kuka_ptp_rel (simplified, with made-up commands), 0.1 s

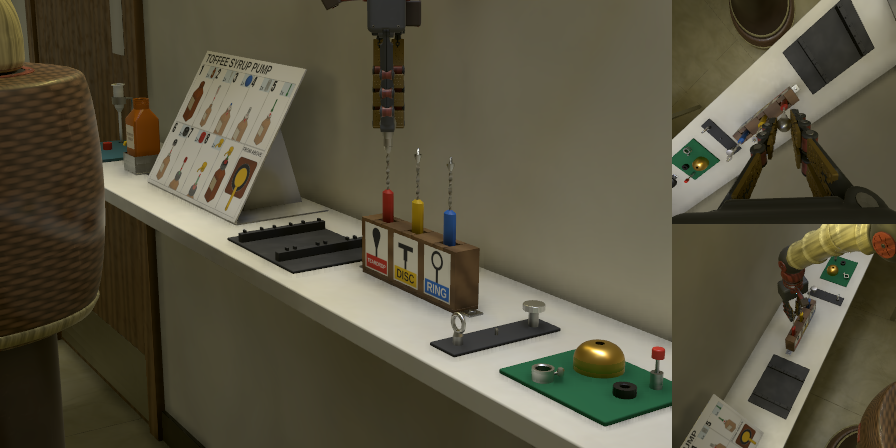R joints 39 22 32 88 0 38 13, 487 -365 240, 0 0 -100, 78 62 0, 21. Torso joints 427. Camera -668 -1382 482, 69 67 -25, 70 -72 -1

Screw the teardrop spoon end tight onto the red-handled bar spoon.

PTP_REL {A1 -0.10, A2 -0.01, A3 0.02, A4 0.00, A5 -0.36, A6 -0.03, A7 12.37}
GRIP(0.2)
